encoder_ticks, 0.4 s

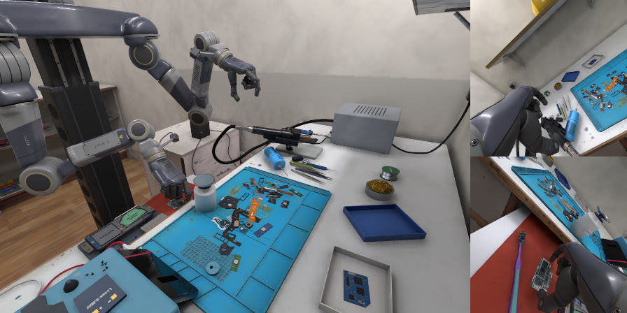R joints -13 6 -37 100 -27 -84 46, 389 -1 712, -1 -10 -99, 100 1 -1, 41, tips 15 9 117, 15 85 118, 7 44 65, -10 42 58, -22 41 53. L joints 46 40 -30 123 30 -99 8, 485 274 991, 29 -1 -96, -96 3 -29, 41, tips 15 -8 118, 15 -86 119, 6 -43 74, -10 -40 66, -21 -39 59. Torso joints 505. Base. Camera 881 -358 1149, -52 73 -45, 82 57 -4
1902,2115,1622,3187,1736,1090,2574,41,15,9,117,15,85,118,7,44,65,-10,42,58,-22,41,53,2570,2502,1704,3450,2388,922,2136,41,15,-8,118,15,-86,119,6,-43,74,-10,-40,66,-21,-39,59,505,0,0,2048

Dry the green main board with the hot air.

1896,2132,1622,3214,1746,1049,2563,41,15,8,117,15,85,119,7,43,74,-10,40,65,-22,40,58,2570,2502,1704,3450,2388,922,2136,42,14,-8,118,15,-86,119,6,-43,74,-10,-40,66,-21,-39,59,505,0,0,2048
